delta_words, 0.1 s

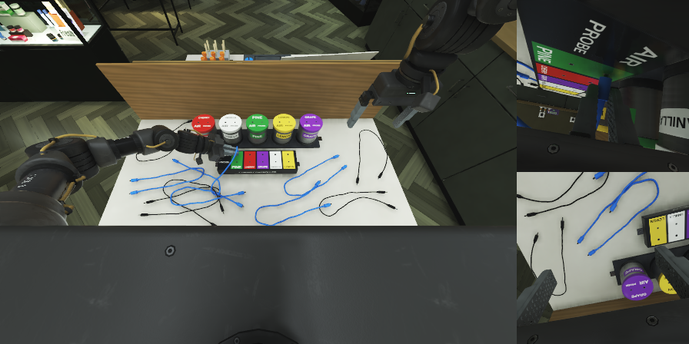R 301 336 319, 0 100 0, -100 0 0, 110. L -105 638 433, 77 61 21, -26 -1 96, 12. Base. Head 0 63. Camera 710, 0 89 46, 100 0 0

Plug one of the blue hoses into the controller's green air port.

R down 2 away 4 tipaway 0 L down 2 away 3 tipnear 1 close 12 B500500500
